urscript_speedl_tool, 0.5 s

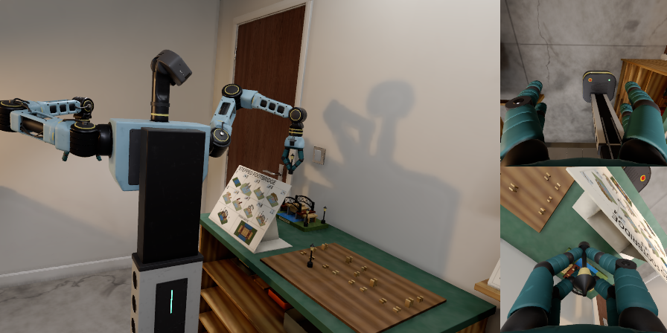R 204 248 1444, 0 100 -1, -97 0 26, 2, tips 19 -8 131, 19 10 131, -19 5 131, -19 -6 130. L -694 289 1440, 0 100 0, 86 0 51, 112, tips 19 66 131, 19 -66 131, -19 -66 131, -19 66 131. Base. Camera 567, 2 18 98, 100 -9 0

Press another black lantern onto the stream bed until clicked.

speedl(in_tool([0.001, -0.001, 0.000, 0.00, 0.00, 0.00]), a=5) # right
rq_move(255) # right
set_thumb([0.000, 0.000, 0.000]) # right
set_index([0.000, 0.000, 0.000]) # right
set_middle([0.000, 0.000, 0.000]) # right
set_ring([0.000, 0.000, 0.000]) # right
speedl(in_tool([-0.001, 0.000, 0.000, 0.00, 0.00, 0.00]), a=5) # left
rq_move(0) # left
set_thumb([0.000, 0.000, 0.000]) # left
set_index([0.000, 0.000, 0.000]) # left
set_middle([0.000, 0.000, 0.000]) # left
set_ring([0.000, 0.000, 0.000]) # left
set_base([0.205, 0.043, 0.000])
